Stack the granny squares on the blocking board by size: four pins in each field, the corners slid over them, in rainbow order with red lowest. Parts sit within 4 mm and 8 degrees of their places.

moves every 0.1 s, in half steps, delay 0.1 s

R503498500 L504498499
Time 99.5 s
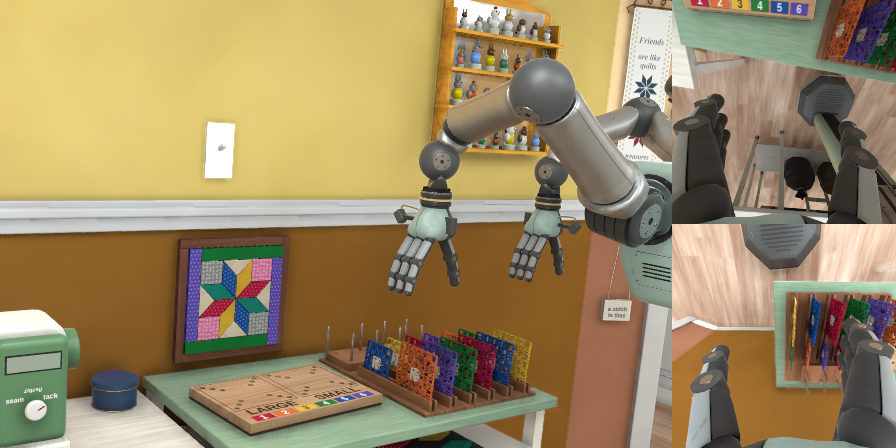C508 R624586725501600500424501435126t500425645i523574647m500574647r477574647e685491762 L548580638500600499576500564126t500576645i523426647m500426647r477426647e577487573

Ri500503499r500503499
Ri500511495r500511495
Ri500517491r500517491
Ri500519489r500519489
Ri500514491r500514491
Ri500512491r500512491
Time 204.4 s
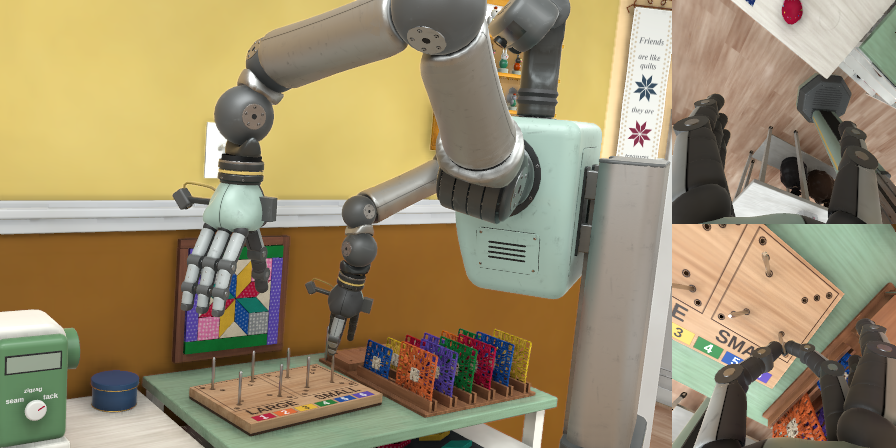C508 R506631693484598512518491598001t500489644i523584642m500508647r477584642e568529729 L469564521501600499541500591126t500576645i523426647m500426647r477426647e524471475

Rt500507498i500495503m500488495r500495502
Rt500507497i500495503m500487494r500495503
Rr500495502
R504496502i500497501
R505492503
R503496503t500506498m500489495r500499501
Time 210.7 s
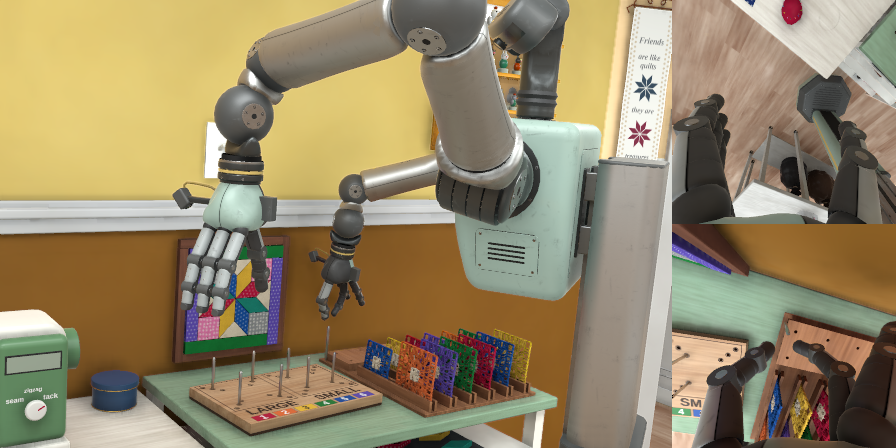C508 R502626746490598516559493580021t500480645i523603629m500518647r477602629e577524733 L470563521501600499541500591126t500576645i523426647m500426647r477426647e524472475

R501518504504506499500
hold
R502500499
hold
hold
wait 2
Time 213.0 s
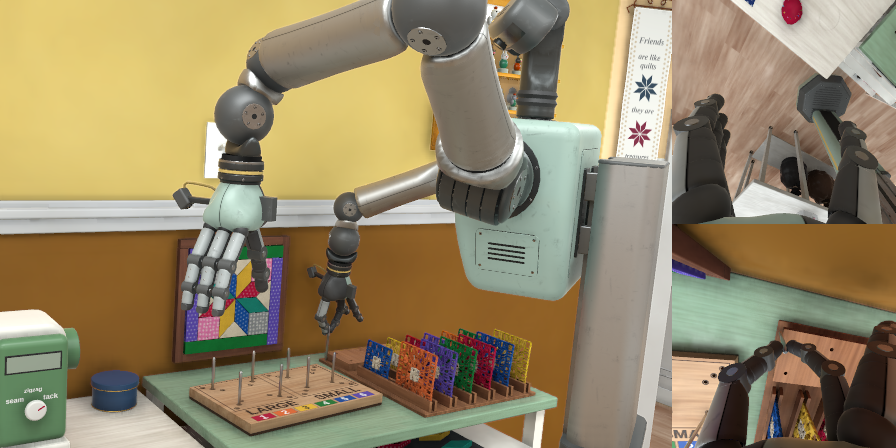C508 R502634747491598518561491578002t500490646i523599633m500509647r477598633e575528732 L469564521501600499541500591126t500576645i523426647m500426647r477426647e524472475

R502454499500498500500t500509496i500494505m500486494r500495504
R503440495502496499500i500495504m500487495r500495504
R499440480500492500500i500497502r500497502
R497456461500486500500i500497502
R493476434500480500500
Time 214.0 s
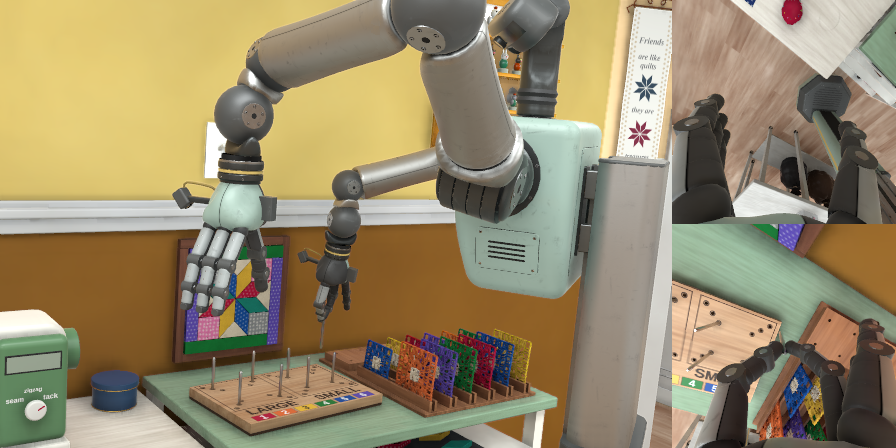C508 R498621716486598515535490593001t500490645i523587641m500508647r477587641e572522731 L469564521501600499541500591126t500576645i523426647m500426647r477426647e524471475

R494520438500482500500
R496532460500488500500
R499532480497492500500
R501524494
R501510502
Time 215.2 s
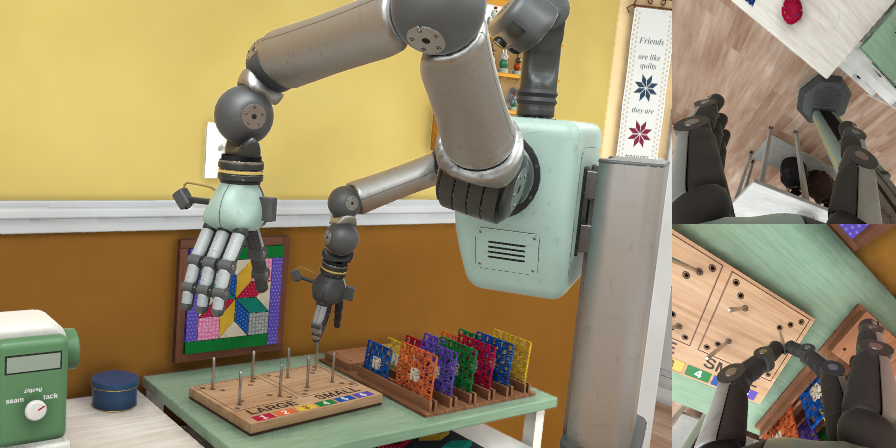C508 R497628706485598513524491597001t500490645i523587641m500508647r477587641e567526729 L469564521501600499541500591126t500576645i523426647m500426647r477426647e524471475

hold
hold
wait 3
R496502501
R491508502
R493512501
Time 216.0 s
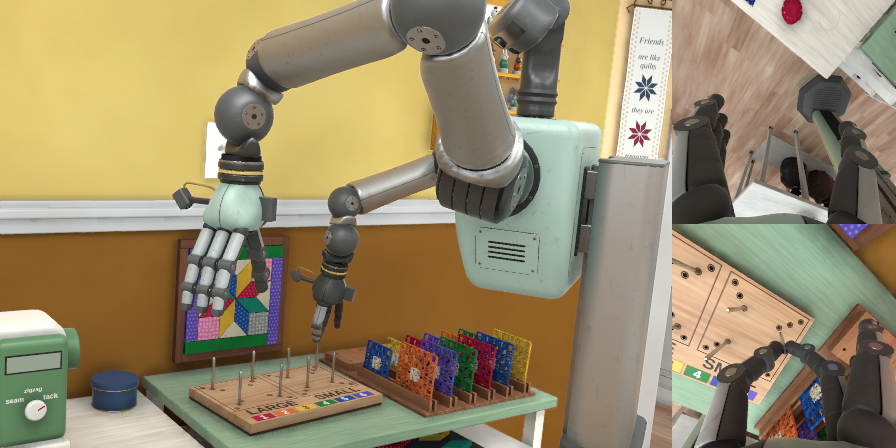C508 R496629707485598513524491597001t500490645i523587641m500508647r477587641e566527729 L470564521501600499541500591126t500576645i523426647m500426647r477426647e524471475

R497512500
R500508500
hold
R503500500
hold
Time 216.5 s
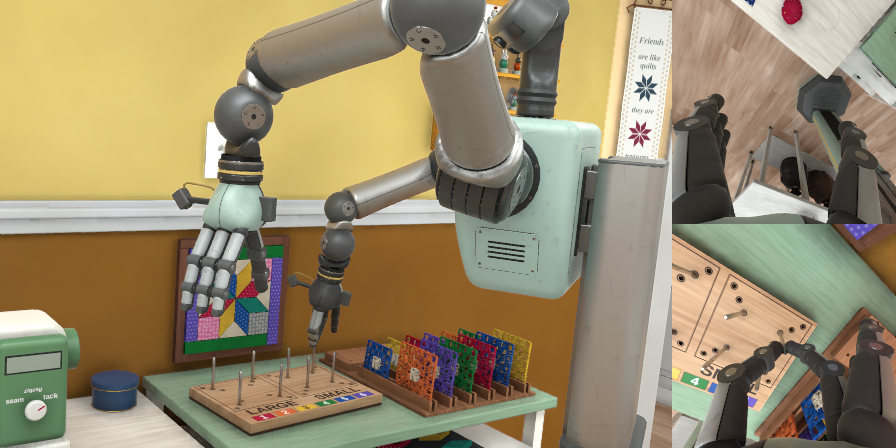C508 R495631707485598513524491597001t500490645i523587641m500508647r477587641e565528728 L470564521501600499541500591126t500576645i523426647m500426647r477426647e524471475

hold
R503504500
R503506500t500507498m500490496
R503506500500500503500t500502499m500496499
R503506500501500504500t500499500m500501500
R504504499500500500500
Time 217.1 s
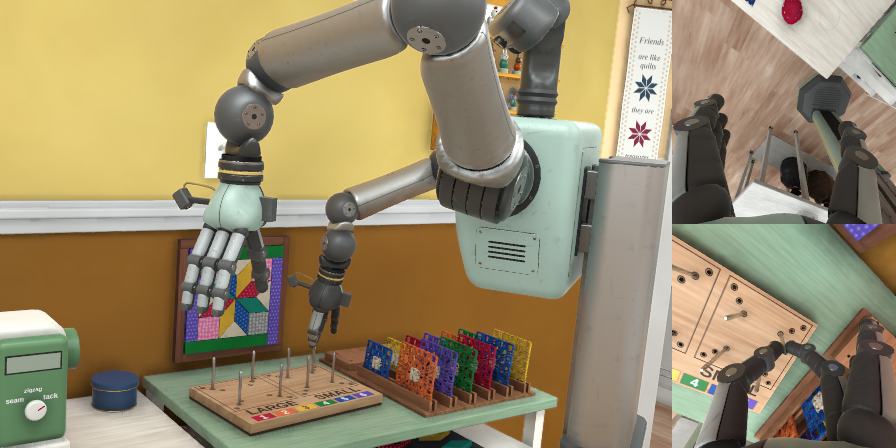C508 R495632707483598514525491596002t500490645i523587641m500509647r477587641e566528729 L470564521501600499541500591126t500576645i523426647m500426647r477426647e524471475

R503502500497500497500t500499500m500501500
R501496502494498499500t500498500
R501488502491498502500t500496500m500503500
R504478505483498504500t500494500i500505497m500505500r500505497
R508472507472494507500i500508494r500508494
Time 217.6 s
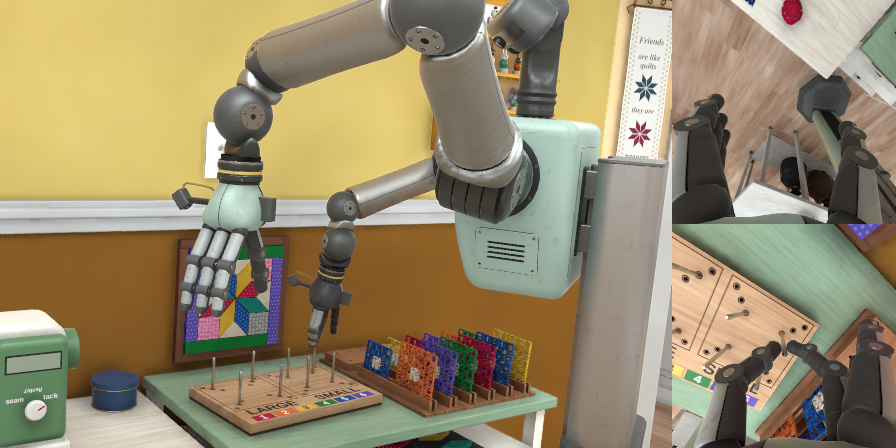C508 R495629707482598503523501597011t500485645i523589640m500513647r477589640e569528730 L469564521501600499541500591126t500576645i523426647m500426647r477426647e524471475

R510474512468494508500t500497500i500511492r500511492
R511478517468494508500i500511492r500510492
R508484517474494506500i500508493m500500499r500509493
R507488512481496505500i500505496
R504492505490498503500i500504497
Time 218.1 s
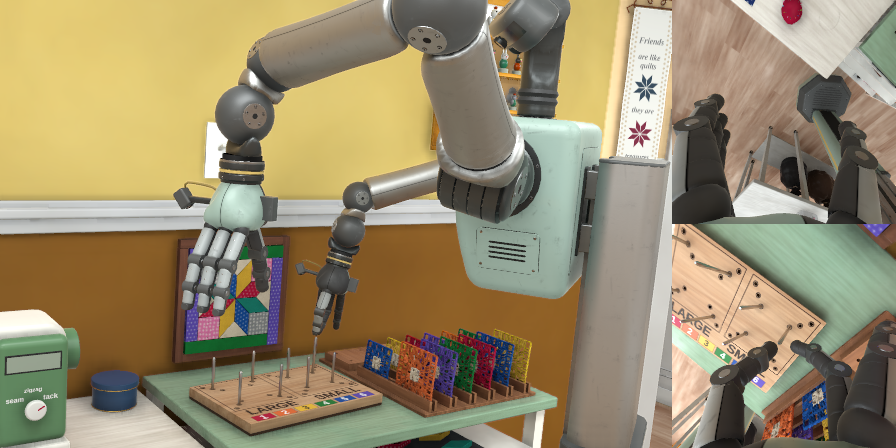C508 R497625710478595480518524595014t500483645i523599632m500515647r477599632e582527734 L470563521501600499541500591126t500576645i523426647m500426647r477426647e524471475

R503496500496500501500i500503497r500503497
Ri500503497
Rr500502498
Ri500501499r500504497
hold
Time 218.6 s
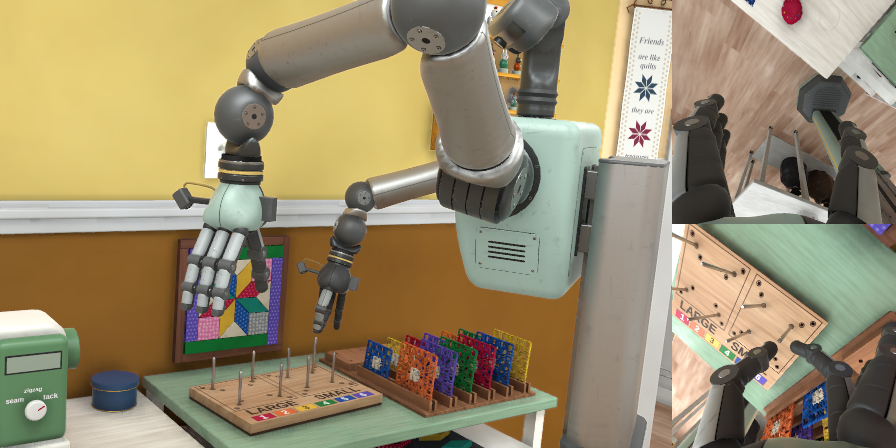C508 R497625710477595478518526595014t500483645i523603629m500515646r477600631e583527734 L469564521501600499541500591126t500576645i523426647m500426647r477426647e524471475

Rr500503497
Rr500501499
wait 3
R502498499
hold
hold
R501504504
R500512510
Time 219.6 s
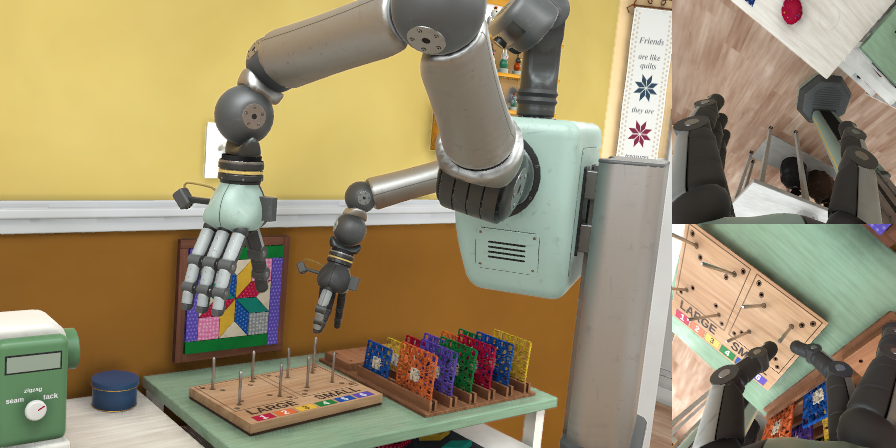C508 R497625711477595478517526595014t500483645i523602629m500515646r477603629e582527734 L469564521501600499541500591126t500576645i523426647m500426647r477426647e524471475

R502518509
R503522503
R503528500
R504532499
R506534498
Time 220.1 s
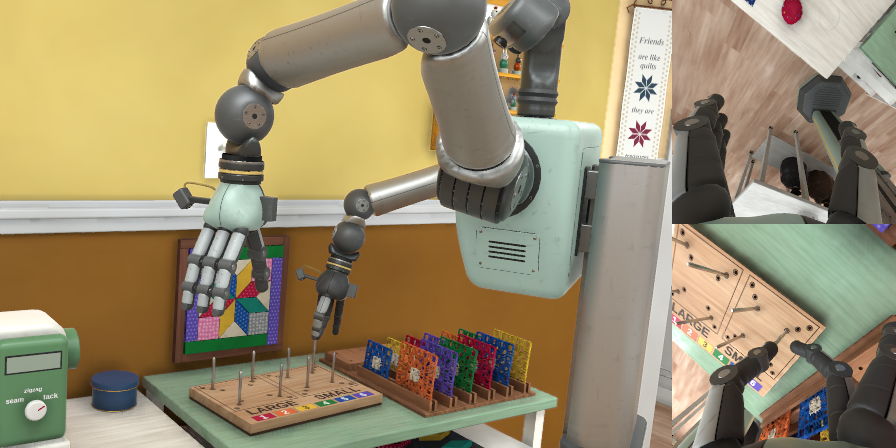C508 R496630712476595478517527595013t500484645i523602629m500515646r477603629e581529733 L470563521501600499541500591126t500576645i523426647m500426647r477426647e524471475

R506534498
hold
R508518501
R508518501
hold
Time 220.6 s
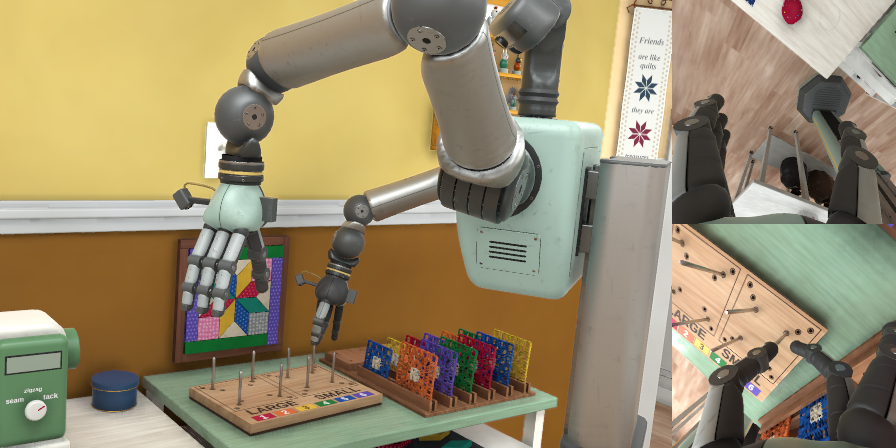C508 R496632711476594477517527595013t500484644i523602629m500515646r477603629e580531733 L470564521501600500541500591126t500576645i523426647m500426647r477426647e524471475

R508516501t500498501
R507510499
R506502501t500498502
R503496500
R502490499
R504482499t500500501
R507474502
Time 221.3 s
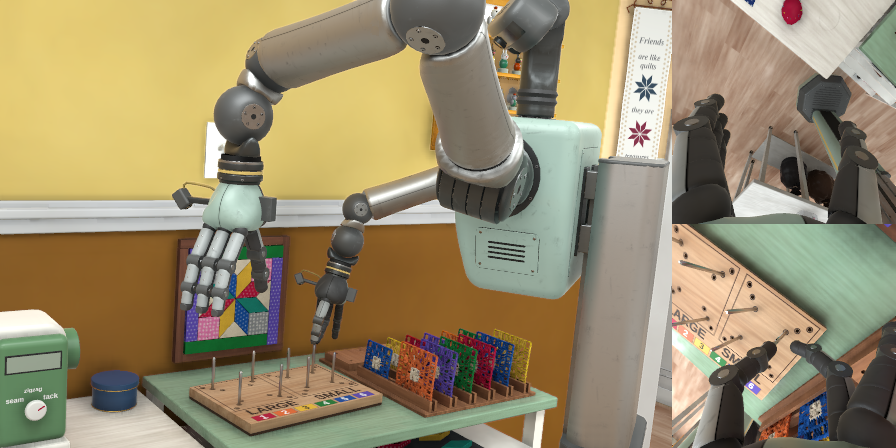C508 R496631711477595478517527595015t500482646i523602629m500515646r477603629e581530733 L469564521501600499541500591126t500576645i523426647m500426647r477426647e524471475

R509460505500504500500t500501499e507478505
R509446508499508498500
R511440507499520496500t500501499
R508442504499528496500
R507448502499530496500
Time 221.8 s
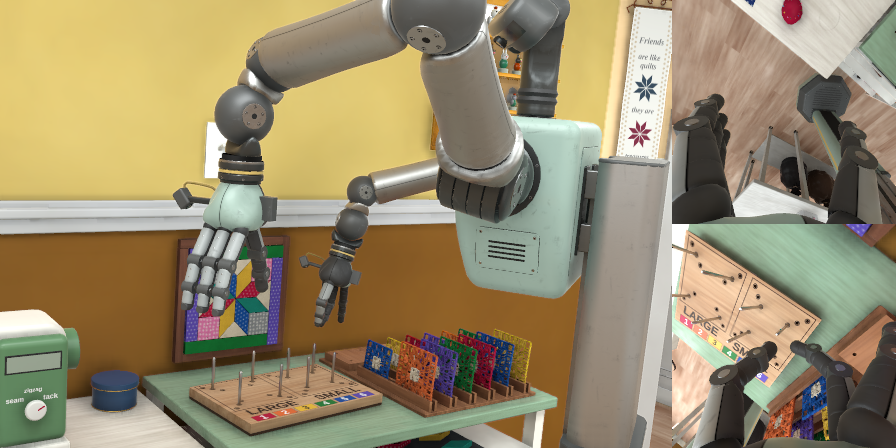C508 R498618713477595480528526592014t500483645i523602629m500515646r477603629e586524735 L470564521501600499541500591126t500576645i523426647m500426647r477426647e524471475

R507456502498526494500
R505470503499518496500
R503480500500512497500
hold
hold
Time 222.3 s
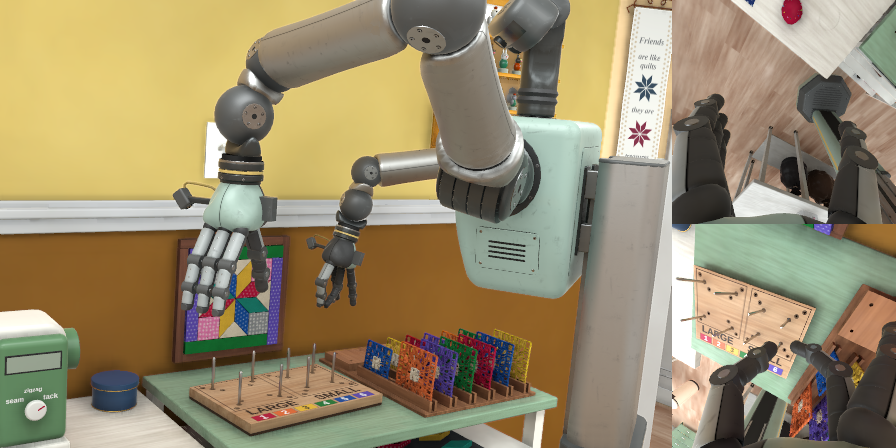C508 R499610714477596484546525585014t500483645i523602629m500515646r477603629e587521735 L469564521501600499541500591126t500576645i523426647m500426647r477426647e524471475

R503500500
hold
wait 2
R502494499 L502496499
R502484499e494482499 L502484499e496484501
R502468499e494466499 L503468500e496468501
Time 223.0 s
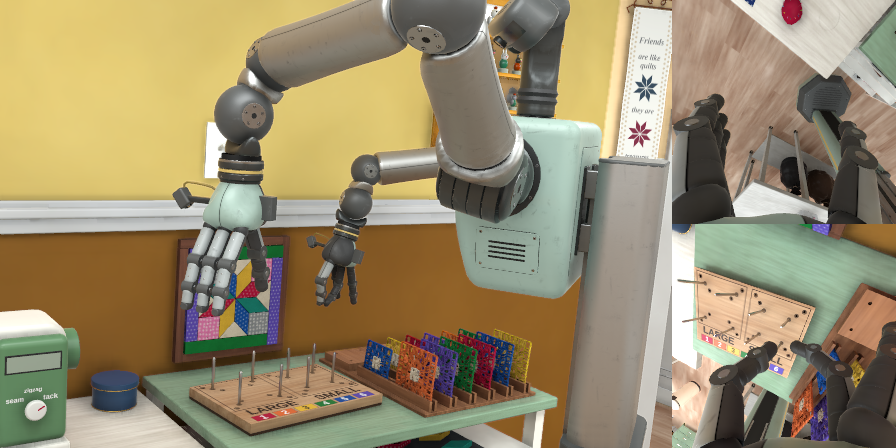C508 R499608714477596484546525585014t500483645i523602629m500515646r477603629e587520735 L469562521501600499541500591126t500576645i523426647m500426647r477426647e524470475

R502454499e497458500 L503454500e497458503
R504450499e497458500 L504450499e500456503
R503450500e497458500 L503452497e500456503
R502458499e494460499 L502458499e497458503
R500460500e494460499 L502458499e495458504
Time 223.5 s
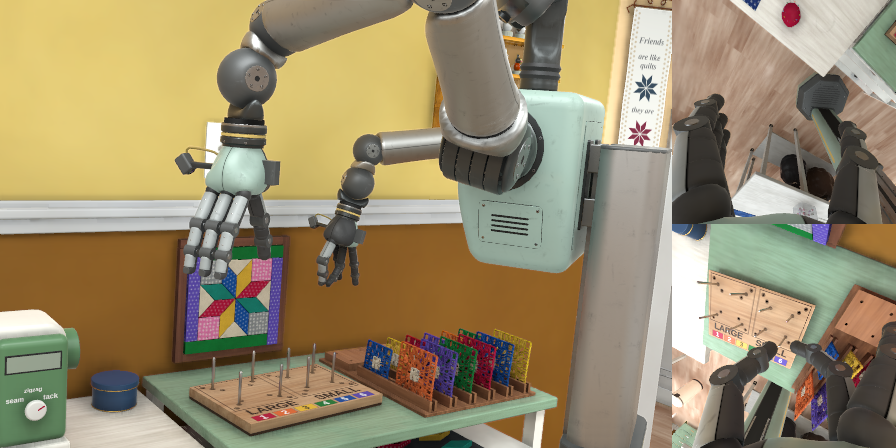C508 R499595714477596484546525585014t500483645i523602629m500515646r477603629e587508735 L470548521501600499541500591126t500576645i523426647m500426647r477426647e525458475

R500458500e494460499 L502458499e494458502
R502456499e497460500 L502458499e496458501
R504458499e497460500 L503460500e496458501
R503466500e494460499 L504466499e493462501
R502482499e494474499 L504482499e492476499
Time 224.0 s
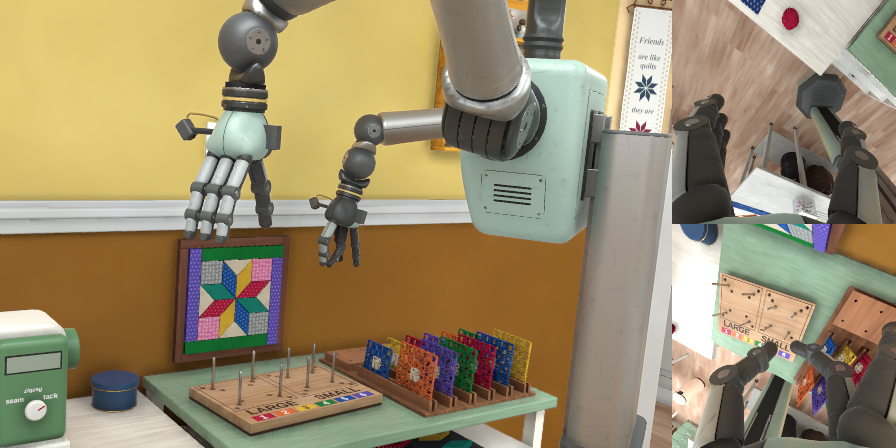C508 R499585714477596484545525585014t500483645i523602629m500515646r477603629e587497735 L470539521501600499541500591126t500576645i523426647m500426647r477426647e524447475

hold
hold
hold
hold
hold
B501504494
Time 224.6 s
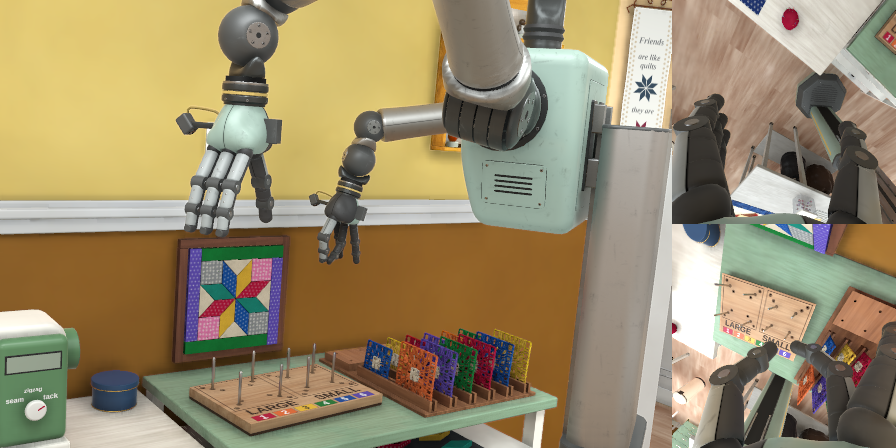C508 R499584714477596484545525585014t500483645i523602629m500515646r477603629e587496735 L469538521501600499541500591126t500576645i523426647m500426647r477426647e524446474

B504514480
B508527462
L494502492 B512537449
B513542443
B513541443
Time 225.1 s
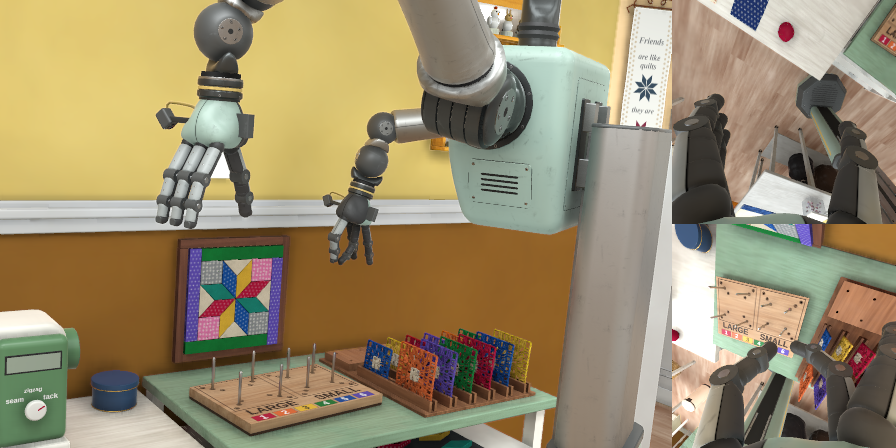C508 R507584715475596487556526579014t500483645i523602629m500515646r477603629e598496722 L453538528500600499552501585126t500576645i523426647m500426647r477426647e496446474

B511534452
B508524466
B503510484
hold
hold
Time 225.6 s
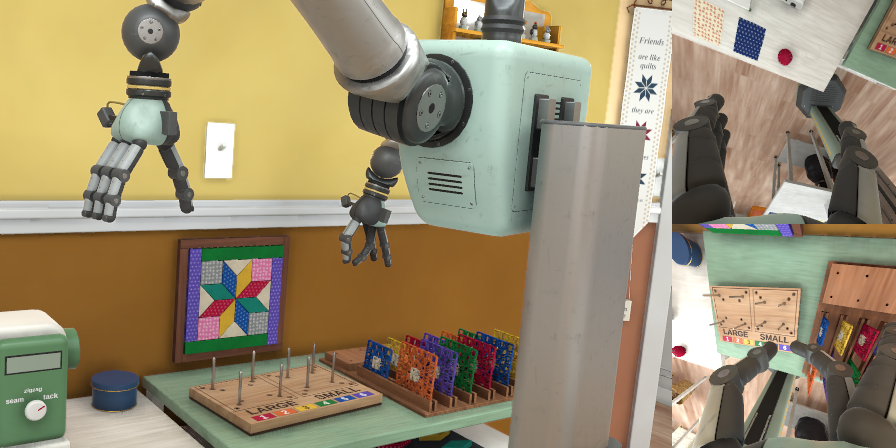C508 R513584714474596490566525571014t500483645i523602629m500515646r477603629e605496713 L436539535501600499563500578126t500576645i523426647m500426647r477426647e478446477

hold
hold
hold
hold
hold
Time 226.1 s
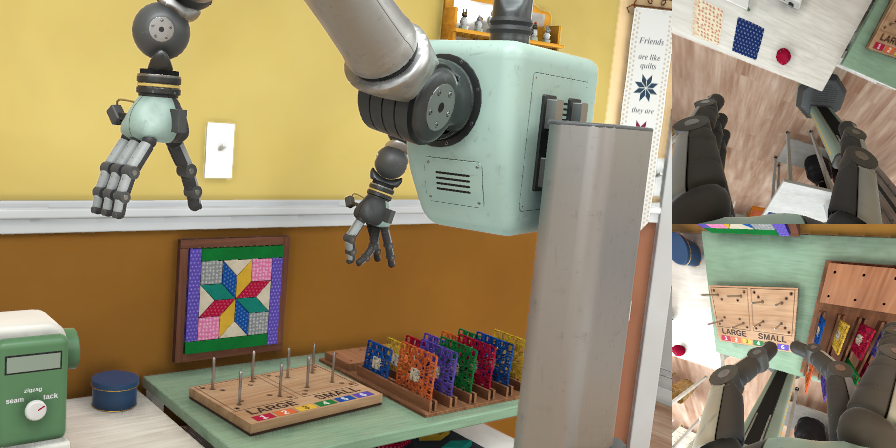C508 R514584715474596490565525571014t500483645i523602629m500515646r477603629e605496713 L437538535501600499562500578126t500576645i523426647m500426647r477426647e478446477

hold
hold
R510500500500506500500t500499500m500502500
R512502498500512497500t500498500
R517506496499522496500
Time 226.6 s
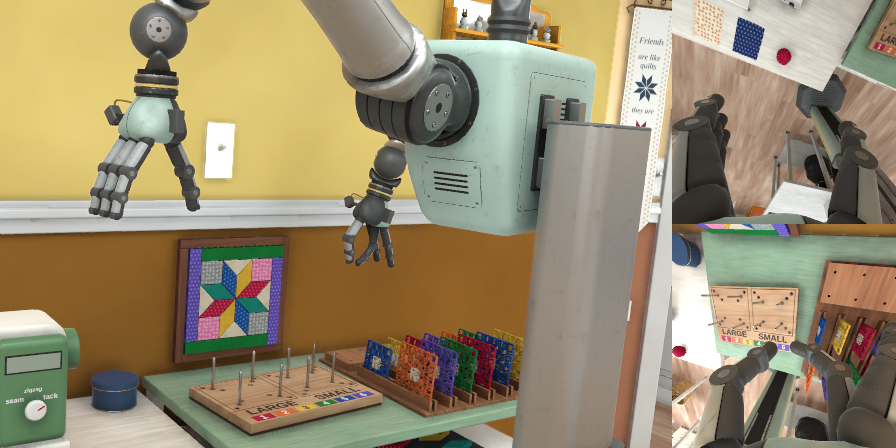C508 R516585715474596491569525568016t500483645i523602629m500516646r477603629e606496713 L437538536501600499562500578126t500576645i523426647m500426647r477426647e478446477

R526508494499532496500
R532510495499536496500
R534510498499536493500
R534510498499536493500
R532510498498538494500
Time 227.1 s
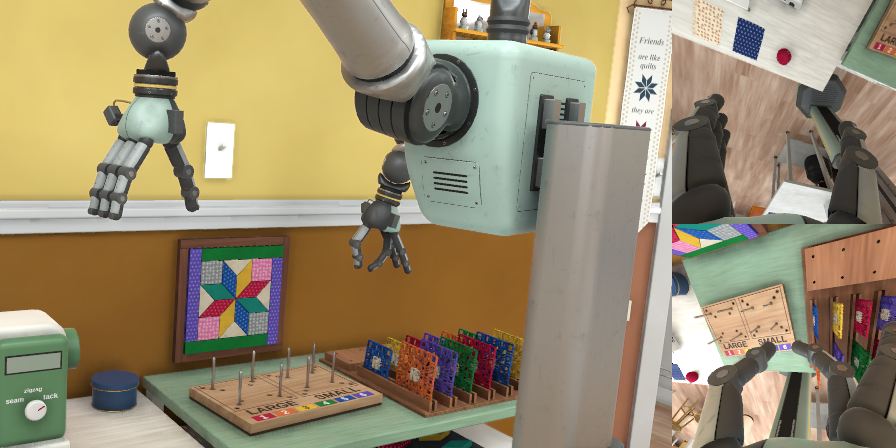C508 R523587714477597498587521545018t500481645i523602629m500517646r477603629e611497712 L437538535501600499562500578126t500576645i523426647m500426647r477426647e478446477

R530510496498538494500
R532510498499538493500
R533510496499536493500
R533510496501536494500
R533510496501538494500
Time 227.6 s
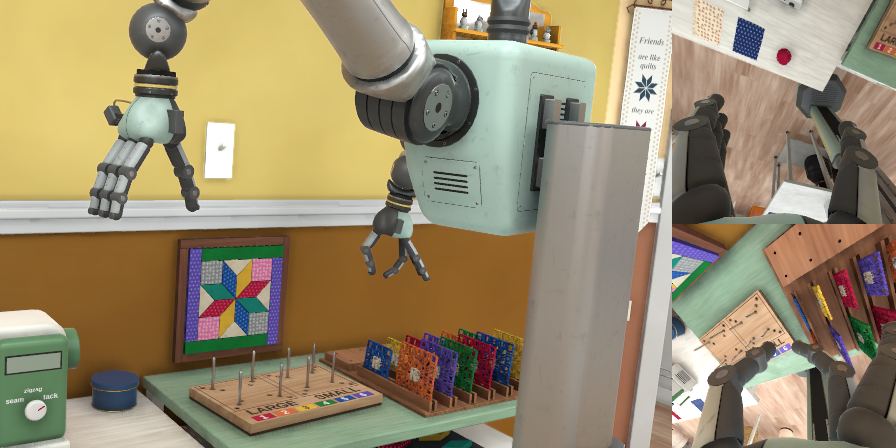C508 R531591714484599504598516511018t500481645i523602629m500517646r477603629e614498711 L437538535501600499562500578126t500576645i523426647m500426647r477426647e478446477

R533510496499538493500
R532510498499538493500
R530510496498538494500
R533510496498538494500e500496500
R532510498499536493500
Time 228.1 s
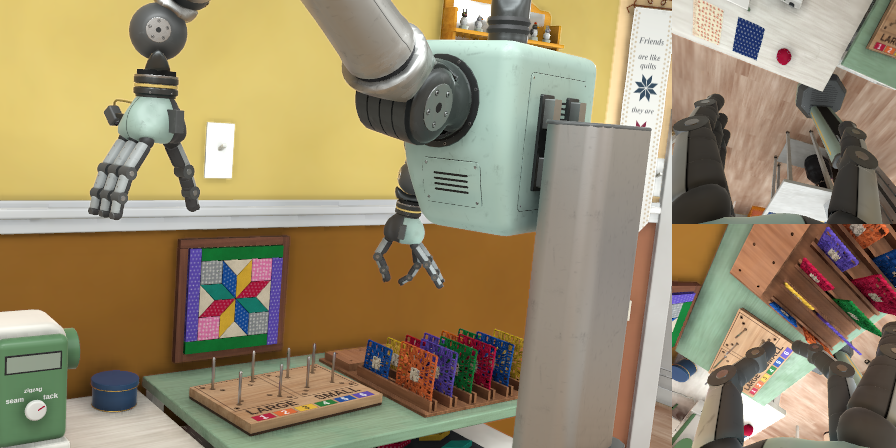C508 R541594713493599508595509471018t500481645i523602629m500517646r477603629e616499711 L437538535501600499562500578126t500576645i523426647m500426647r477426647e478446477

R532510498499536493500
R532510498499538493500
R533510499499538493500
R532510498498536494500
R532510498498538494500
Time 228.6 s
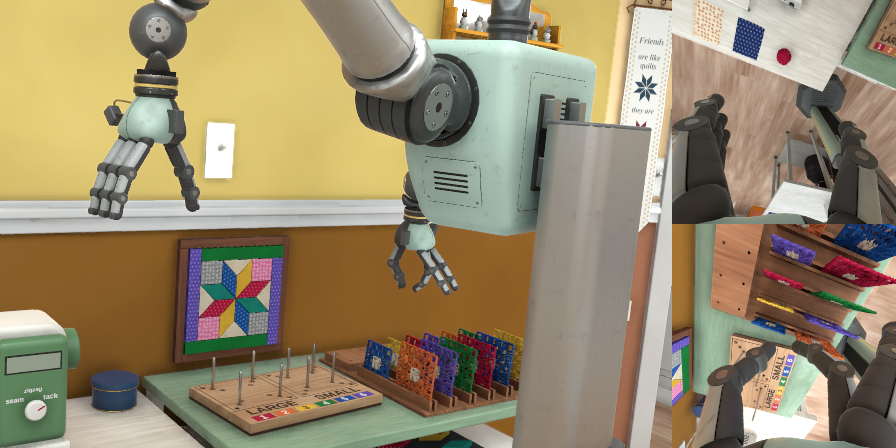C508 R548597713501600508582504442018t500481645i523602629m500517646r477603629e616500711 L437538535501600499562500578126t500576645i523426647m500426647r477426647e478446477

R532510498501536494500
R532510498499536493500
R532510498499538493500
R530510499499538493500e498494501
R533512499499536493500e498490501
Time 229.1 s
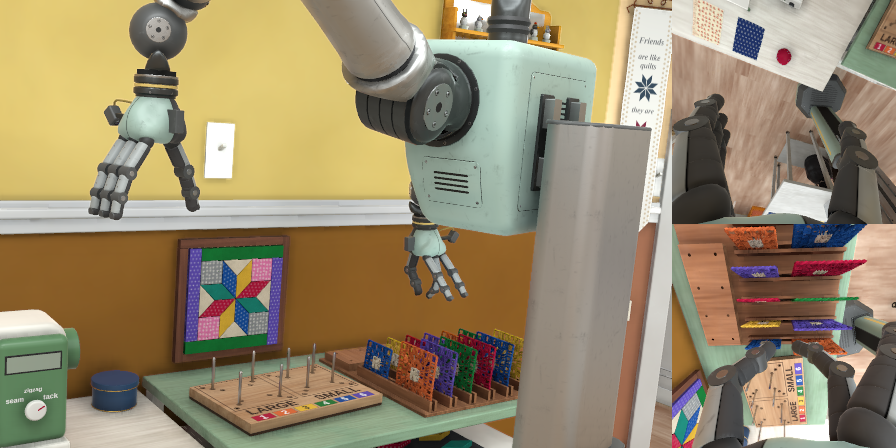C508 R557600713510599505556499417018t500481645i523602629m500517646r477603629e617500710 L437538535501600499562500578126t500576645i523426647m500426647r477426647e478446477

R530510499499536496500e504498499
R532510498499536496500e504500499
R534510498499538493500e504500499
R533510499499538493500
R533510499498536494500
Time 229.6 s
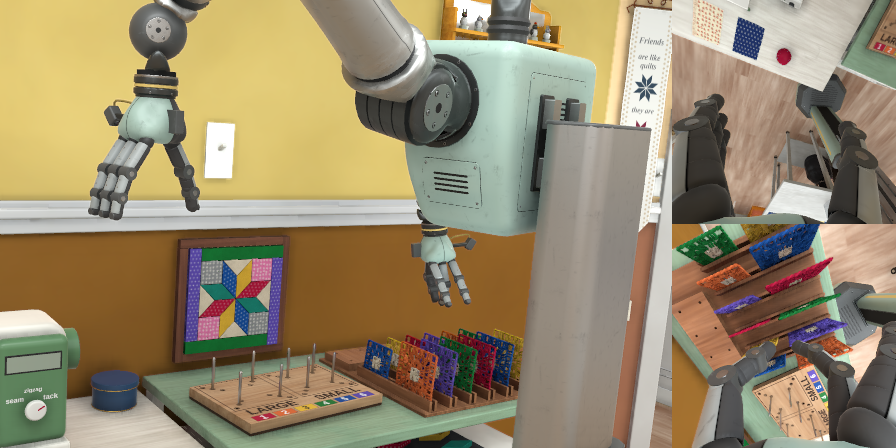C508 R565603713516599500523496403018t500481645i523602629m500517646r477603629e619500710 L437538535501600499562500578126t500576645i523426647m500426647r477426647e478446477

R531510500498536494500
R532510498499538493500
R532510498499538493500
R533512499499536493500
R533512499501536494500
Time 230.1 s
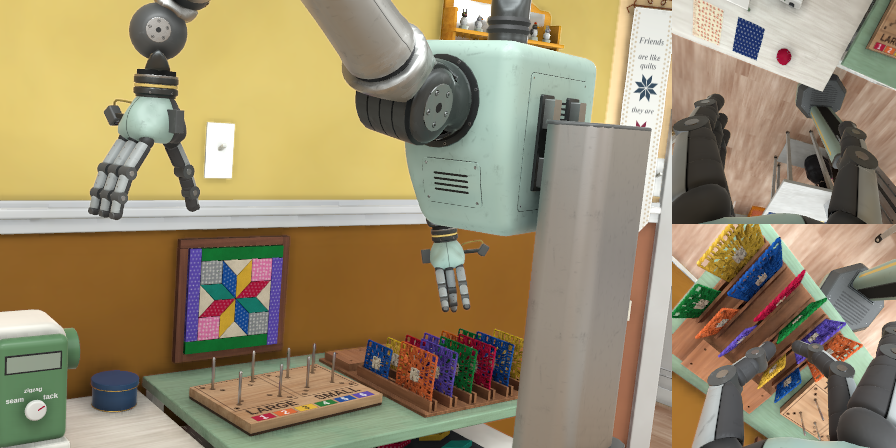C508 R574607713521597492487494401018t500481645i523602629m500517646r477603629e622501709 L437538535501600499562500578126t500576645i523426647m500426647r477426647e478446477

R531510500499536496500
R533510499498538494500
R533510499499538493500
R531510500501536494500
R533510499499536496500
